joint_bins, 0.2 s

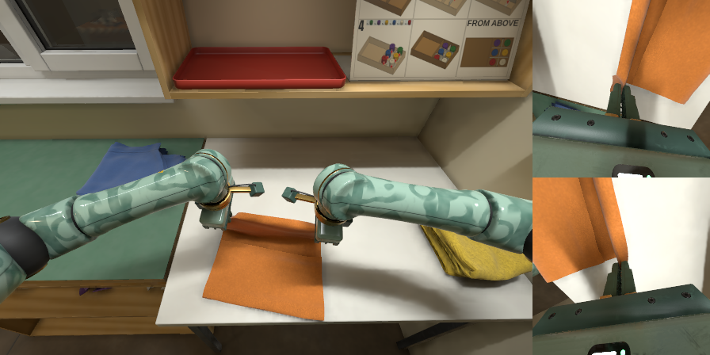R joints 70 36 -83 115 86 -109 31, 453 -131 875, 27 -4 -96, 95 -14 27, 4. L joints 63 29 -71 107 85 -113 10, 483 98 880, 26 -3 -96, -96 12 -27, 4. Torso joints 323. Base. Head 0 46. Camera 153 0 1360, 70 0 -72, 0 -100 0

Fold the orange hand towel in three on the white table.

127 130 123 141 123 122 142 13 125 133 125 143 122 126 138 15 128 128 128 128 128 128
